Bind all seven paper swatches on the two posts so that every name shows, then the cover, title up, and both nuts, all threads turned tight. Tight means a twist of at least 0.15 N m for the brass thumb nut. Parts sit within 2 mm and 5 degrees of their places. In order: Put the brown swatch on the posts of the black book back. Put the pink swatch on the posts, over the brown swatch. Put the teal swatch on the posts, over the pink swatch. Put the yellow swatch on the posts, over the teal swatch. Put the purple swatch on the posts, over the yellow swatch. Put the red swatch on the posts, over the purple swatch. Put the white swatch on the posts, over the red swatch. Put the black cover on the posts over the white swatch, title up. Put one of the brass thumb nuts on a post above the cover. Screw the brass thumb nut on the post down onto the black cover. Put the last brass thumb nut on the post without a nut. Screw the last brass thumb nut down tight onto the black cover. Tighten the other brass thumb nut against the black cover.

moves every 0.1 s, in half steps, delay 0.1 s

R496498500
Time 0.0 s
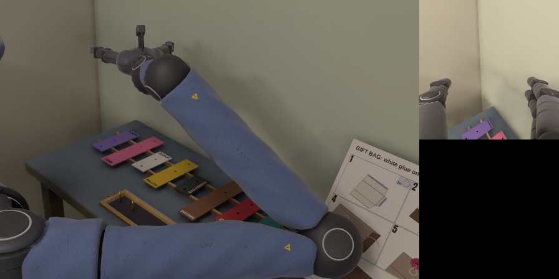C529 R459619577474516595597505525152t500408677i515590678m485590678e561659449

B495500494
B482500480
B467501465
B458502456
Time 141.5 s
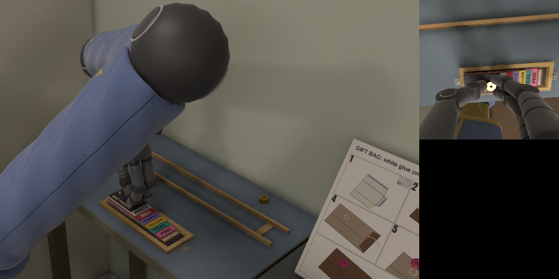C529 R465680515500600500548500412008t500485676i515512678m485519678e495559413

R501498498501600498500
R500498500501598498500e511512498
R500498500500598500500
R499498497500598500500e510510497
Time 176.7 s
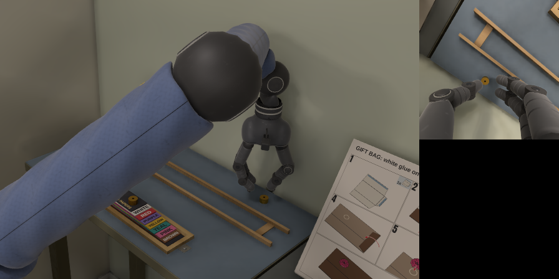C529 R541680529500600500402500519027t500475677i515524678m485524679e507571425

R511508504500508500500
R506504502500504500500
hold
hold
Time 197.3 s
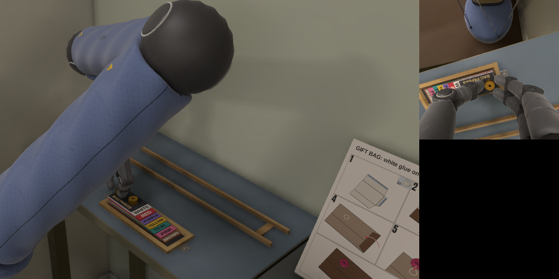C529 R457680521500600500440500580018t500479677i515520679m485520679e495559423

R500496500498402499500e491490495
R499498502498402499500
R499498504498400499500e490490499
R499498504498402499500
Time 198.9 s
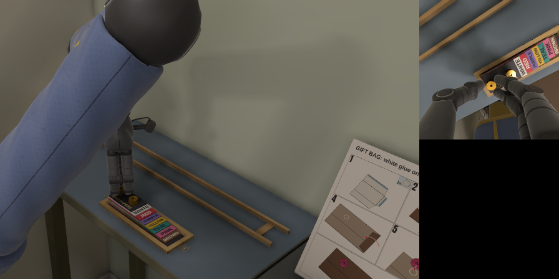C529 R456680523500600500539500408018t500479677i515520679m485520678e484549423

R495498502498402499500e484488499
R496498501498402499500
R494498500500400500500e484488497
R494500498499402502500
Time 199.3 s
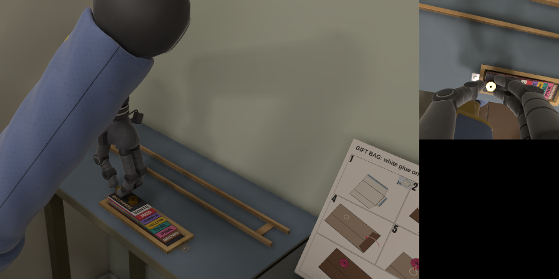C529 R456680523500600500590500457018t500479677i515520679m485520678e480547423

R497500497498402499500e488490498
R496500499498402499500
R494498498500402500500e485490495
R497500497500402500500
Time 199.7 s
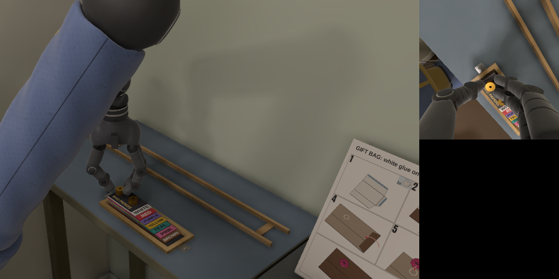C529 R456680522500600500596500529018t500479677i515520679m485520678e477544423

R497498497500428500500
R498498499498466499500
R497498501
R497498501500500500500
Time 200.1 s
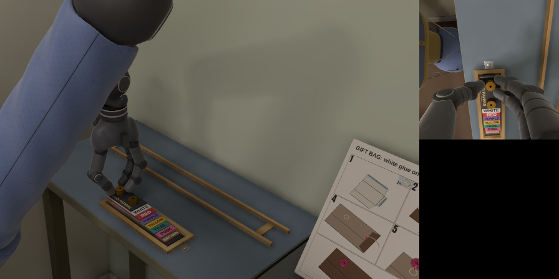C529 R456680522500600500576500565018t500479677i515520679m485520678e476543423

hold
Rt500502499i500498499
Rt500506499i500494499m500496500
Rt500505500
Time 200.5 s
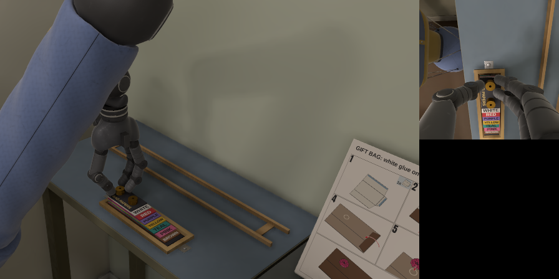C529 R456680522500600500576500565017t500480677i515519678m485520678e476544422

R497500503500526500500t500504500i500495500m500496500e502502501
R497500503500564500500t500499500i500496500m500501500
R497498503500590500500i500496501
R499500504500598500500i500495500e519512500
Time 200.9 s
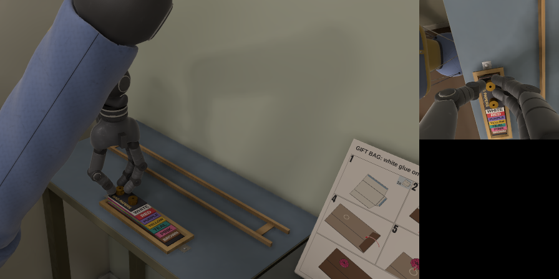C529 R455680522500600500592500539012t500482677i515513678m485519678e478545423

R499500504501598498500t500504499i500500499m500496499
R499498502501598498500t500507498i500499498m500494498e517512500
R499498502502598501500
R499498502502598501500e520514498
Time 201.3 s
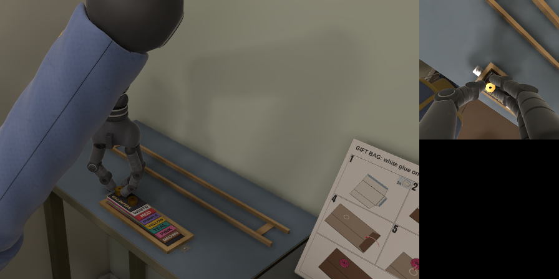C529 R456681523500600500595500469009t500483676i515510677m485519678e482548423

R501498503501600498500i500499500
R499498502501598498500e515510501
R499498502500598500500
R500498500500598500500e518514498
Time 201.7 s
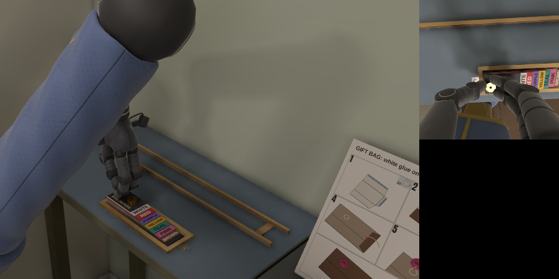C529 R456681523500600500550500414009t500483676i515511677m485519678e485550423

R500498500501600498500
R500498500501598498500e516512497
R500498500503598499500
R498498499502598501500e516512495
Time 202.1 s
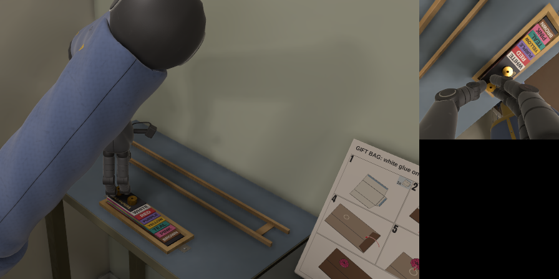C529 R457681523500600500480500402009t500484676i515511677m485520678e488552423

R499498497500598500500
R499498497500598500500
R498498499501600498500e516514497
R498498499501600498500
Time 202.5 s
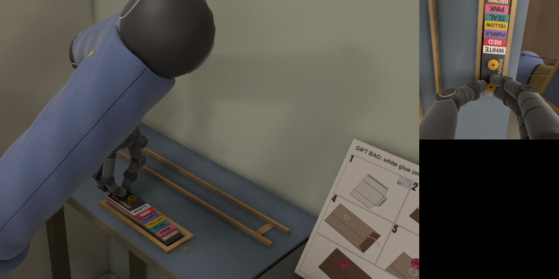C529 R457681522500600500420500440009t500484676i515511677m485520678e491555422

R496498499500598500500e513510498
R496498499502598501500
R494498498502598501500e514512496
R494498498500598500500
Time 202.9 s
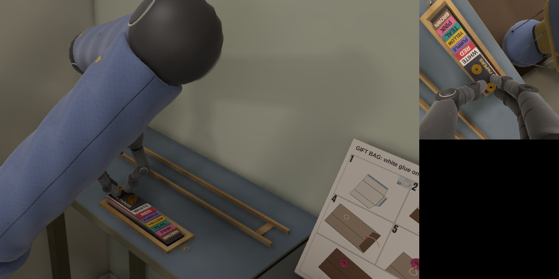C529 R457681521500600500400500508009t500484676i515510677m485520678e493557422

R494498500500598500500e513512500
R494500500500588500500
R496498501501564498500
R496498501501544498500
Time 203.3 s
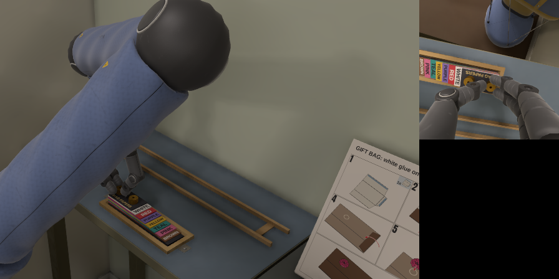C529 R457681521500600500426500568009t500484676i515510677m485519678e495559423

R496498501500534500500e503504497
R497498501500532500500
R497498501500530500500
R497498501500530500500
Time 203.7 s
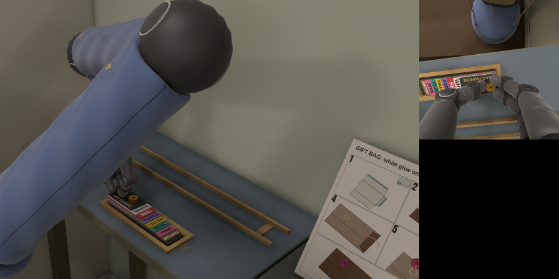C529 R456680521500600500446500584009t500484676i515510677m485519678e496559423

R496498501502542501500e508506496
R496500501502568501500
R496500501501588498500e510510501
R495498502500598500500
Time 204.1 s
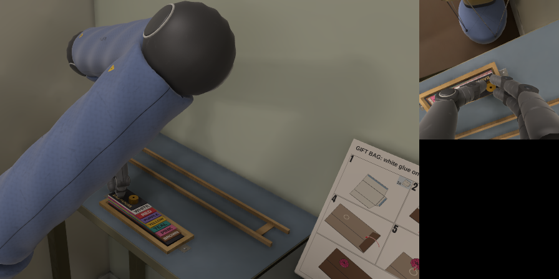C529 R456681521500600500483500599009t500484676i515510677m485519678e497561423

R495498502500598500500e509510503
R497498501500570500500
R497498501501530498500
R497498501
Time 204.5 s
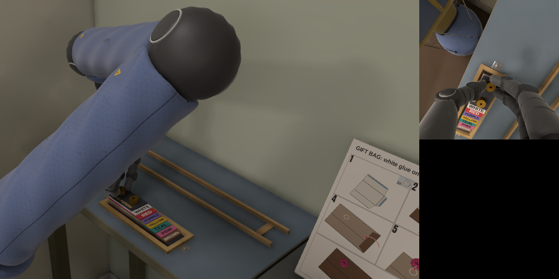C529 R456681521500600500540500592009t500484676i515510677m485519678e499562424

hold
R497498501500500500500t500503499m500494498
Rt500502499i500499500m500497499
Rt500499500i500501500m500501500
Rt500498500i500502500m500502500
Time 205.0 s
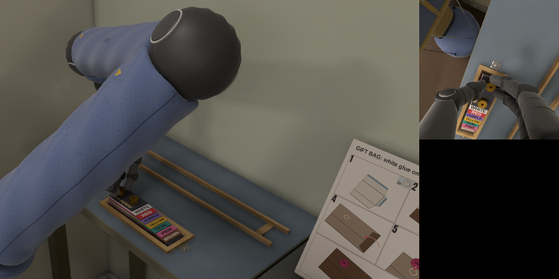C529 R456681521500600500541500591009t500483676i515510677m485519678e499562424

Rt500497500i500504500m500503500
Rm500503500
Rm500501500
Ri500505500m500498500
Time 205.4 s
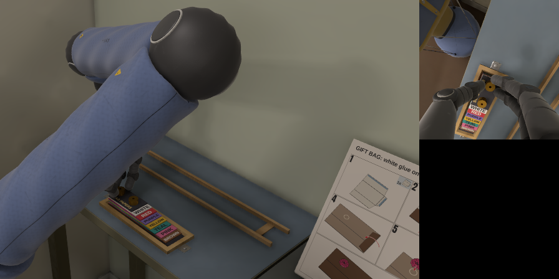C529 R456681521500600500541500591015t500480677i515514677m485523678e499562424

Rt500499500m500497500
R498498499500472500500i500504501
R498496499500432500500i500503501e496496492
R501496498498408499500
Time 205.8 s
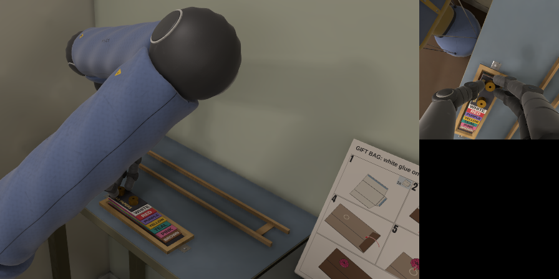C529 R456681521500600500527500596017t500479677i515518678m485520678e498561424

R500496500498402499500e490490492
R500498500498402499500
R500496500500400500500e492492491
R500496500500402500500
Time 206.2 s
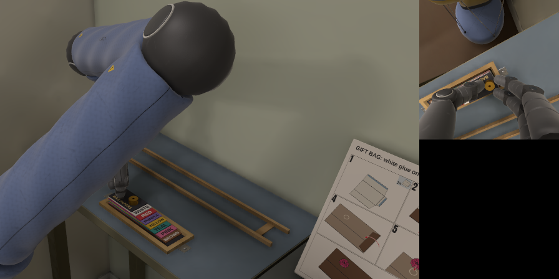C529 R456680521500600500457500590018t500479677i515519678m485520678e496559423

R500496500498402499500e491492495
R502498501498402499500e489490496
R501498503498400499500
R499498504500402500500e492492497
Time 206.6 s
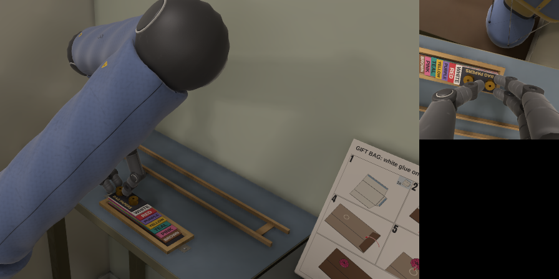C529 R457680521500600500408500539018t500479677i515519678m485520678e494557422

R499498504500402500500
R499498502498402499500e488490498
R499498504498402499500
R496498505500402500500e487490500
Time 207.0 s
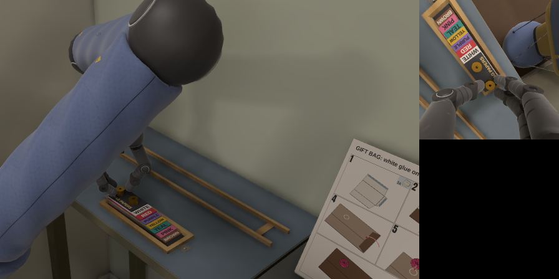C529 R457680521500600500405500468018t500479677i515519678m485520678e491555422

R497498503500400500500
R497498503500402500500e490490499
R496498505498402499500
R497496503498404499500e487490500
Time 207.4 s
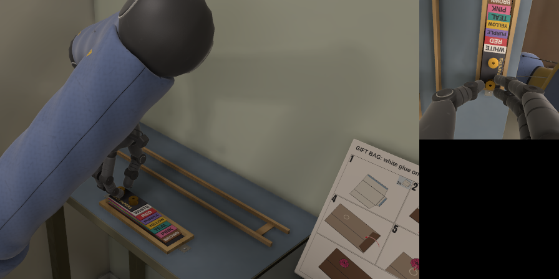C529 R457680522500600500451500413018t500479677i515519678m485520678e488552423

R497498503500404500500
R495498502500400500500e489492496
R495498502500402500500
R493496502500404500500e485488499
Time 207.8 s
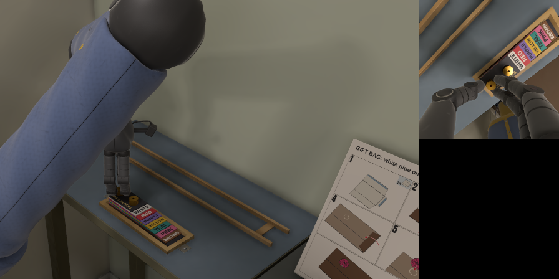C529 R457680523500600500520500402018t500479677i515519678m485520678e485550423

R496498501500402500500
R494498500498400499500e485488499
R494500500498402499500
R494498500500402500500e484490497
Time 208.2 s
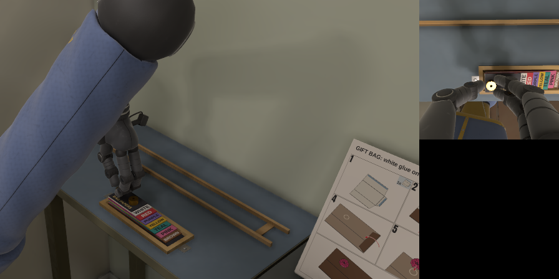C529 R456680523500600500580500440018t500479677i515519678m485520678e482547423

R496498499500402500500
R496500499500402500500e486490497
R496500499498402499500
R496500499498402499500e486492497
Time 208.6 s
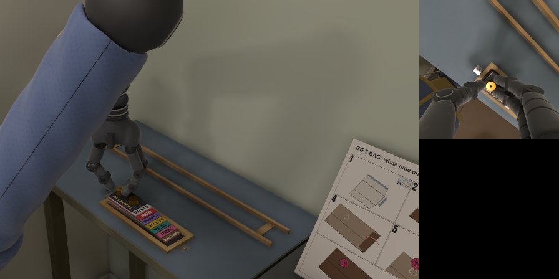C529 R456680522500600500600500509018t500479677i515519678m485520678e478545423

R497500497497402501500
R497500497499424502500e493494496
R496498499500462500500
hold
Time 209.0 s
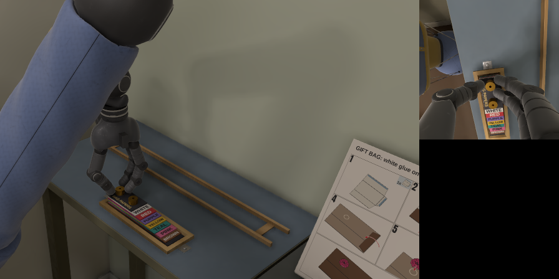C529 R456681522500600500577500564018t500479677i515519678m485520678e476543422

hold
hold
Rt500505500i500495500
hold
Rt500505500i500495500
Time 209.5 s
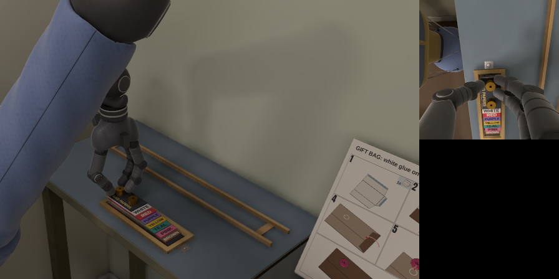C529 R455681522500600500576500565015t500481677i515518678m485520678e475543422

Rt500500499i500495500
Rt500499500i500495500
Ri500495500
Rt500503499i500499499m500498499
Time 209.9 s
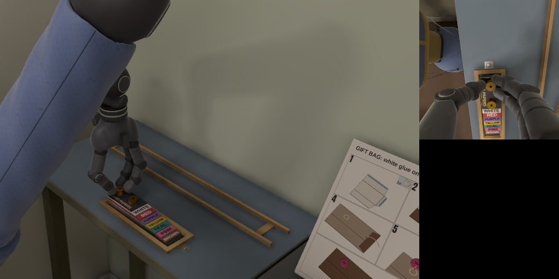C529 R455680522500600500576500565012t500482677i515512679m485520678e475543422

Rt500505499m500497499
R497498501500522500500
R499498504500560500500i500498499
R499498504500588500500m500497499e519514500
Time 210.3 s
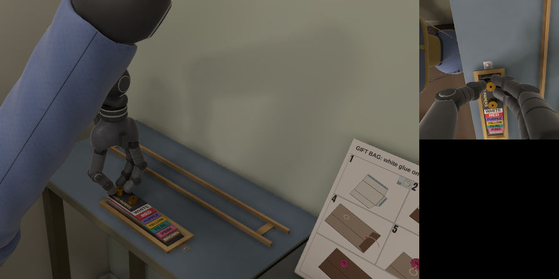C529 R455680522500600500587500549010t500483677i515513678m485519678e477544423

R499498504503598499500
R499498504503598499500t500504498m500496499e517512500
R501498503500598500500t500505498i500497499
R501498503500598500500e516512501
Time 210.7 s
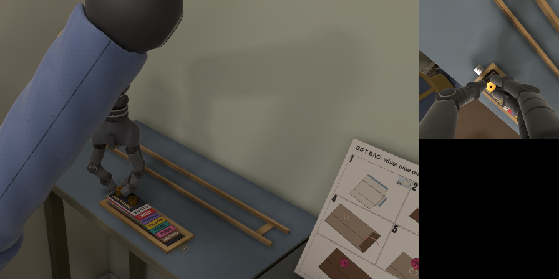C529 R456680523500600500598500479009t500484676i515512678m485519678e480546423

R499498504501598498500m500496499
R499496502501598498500e517514500
R501498503502598501500e520514498
R502498501502598501500
